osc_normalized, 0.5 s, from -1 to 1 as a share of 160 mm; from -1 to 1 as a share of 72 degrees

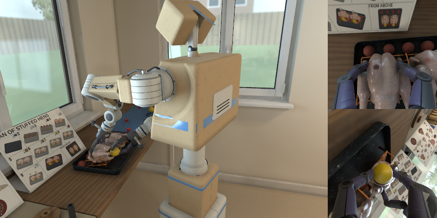R 414 105 83, 49 70 -51, -8 62 78, 39, tips 0 -27 145, 0 29 146. L 522 153 92, 52 18 -84, 34 -94 1, 64, tips 0 41 146, 0 -39 146. Base. Camera -416 785 659, 57 -76 -32, -81 -59 -3

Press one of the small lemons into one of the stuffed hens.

[0.077, 0.026, -0.014, 0.000, 0.000, 0.000, 0.61, 0.000, 0.000, 0.000, 0.000, 0.000, 0.000, -0.029, -0.013, 0.008, 0.000, 0.000, 0.000, 0.23, 0.000, 0.000, 0.000, 0.000, 0.000, 0.000, 0.000, 0.000, 0.000]
